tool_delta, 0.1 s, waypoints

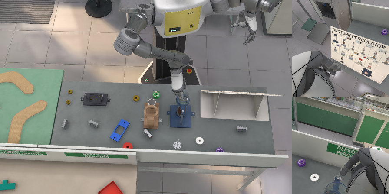R 179 1717 892, 33 94 -7, -19 -1 -98, 43, tips 12 10 132, 16 92 133, 7 47 80, -11 44 71. L 479 1520 1156, -47 87 16, -70 -48 53, 104, tips 9 10 133, 25 -112 135, 6 -113 135, -11 -113 131. Base. Camera 2812, -2 89 45, 100 2 0

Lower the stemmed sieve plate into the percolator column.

R498558491500500500480t503515490i501486490m500500500r500500500 L501500500501500500500t500500500i500500500m500500500 B500500500
